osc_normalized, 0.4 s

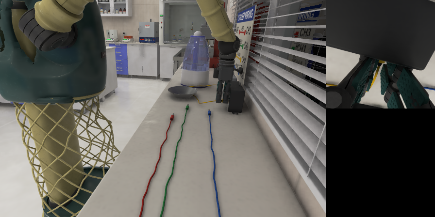R 775 -108 952, 0 0 -100, -10 -99 0, 12. Base. Camera 591 -979 1243, -9 92 -38, 100 10 1

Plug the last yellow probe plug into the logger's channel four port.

[-0.002, -0.001, -0.002, 0.001, 0.005, 0.001, 0.53, 0.000, 0.000, 0.000]
